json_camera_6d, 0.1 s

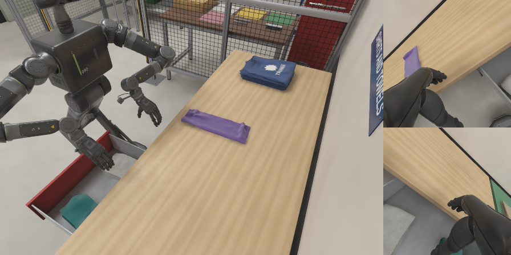R -419 150 1079, 0 70 72, 88 33 -33, 96, tips 15 -12 123, 21 106 124, 4 106 125, -13 107 122, -28 103 103. L -240 -39 1273, -6 67 74, -88 -38 28, 96, tips 15 12 123, 21 -106 124, 4 -106 125, -12 -107 122, -28 -103 103. Base. Camera 1761, 0 -69 -72
{"right": {"position": [-0.419, 0.150, 1.079], "rotation": [0.467, -0.636, 0.614, 0.884, 0.335, -0.326], "gripper": 0.096, "thumb": [0.015, -0.012, 0.123], "index": [0.021, 0.106, 0.124], "middle": [0.004, 0.106, 0.125], "ring": [-0.013, 0.107, 0.122], "little": [-0.028, 0.103, 0.103]}, "left": {"position": [-0.240, -0.039, 1.273], "rotation": [-0.472, 0.636, -0.611, -0.880, -0.385, 0.279], "gripper": 0.096, "thumb": [0.015, 0.012, 0.123], "index": [0.021, -0.106, 0.124], "middle": [0.004, -0.106, 0.125], "ring": [-0.012, -0.107, 0.122], "little": [-0.028, -0.103, 0.103]}, "base": [0.000, 0.000, 0.000]}

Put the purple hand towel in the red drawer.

{"right": {"position": [-0.419, 0.150, 1.079], "rotation": [0.467, -0.636, 0.614, 0.884, 0.335, -0.326], "gripper": 0.096, "thumb": [0.015, -0.012, 0.123], "index": [0.021, 0.107, 0.124], "middle": [0.004, 0.106, 0.125], "ring": [-0.013, 0.107, 0.122], "little": [-0.028, 0.104, 0.102]}, "left": {"position": [-0.234, -0.041, 1.273], "rotation": [-0.471, 0.636, -0.611, -0.880, -0.385, 0.279], "gripper": 0.096, "thumb": [0.015, 0.008, 0.124], "index": [0.021, -0.103, 0.125], "middle": [0.004, -0.105, 0.125], "ring": [-0.012, -0.106, 0.122], "little": [-0.028, -0.103, 0.103]}, "base": [0.000, 0.000, 0.000]}
